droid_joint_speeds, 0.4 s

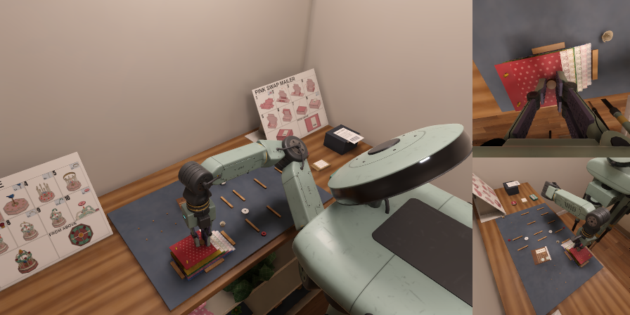R joints 34 113 -64 119 -57 100 105, 525 198 906, 0 0 -100, -21 -98 0, 16. Torso joints 501. Base. Camera -26 522 1685, 62 -51 -60, -64 -77 1

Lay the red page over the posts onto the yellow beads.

[-0.01, -0.02, -0.06, 0.05, -0.04, -0.04, 0.01, 0.78, 0.000, 0.000, 0.000, 0.000]
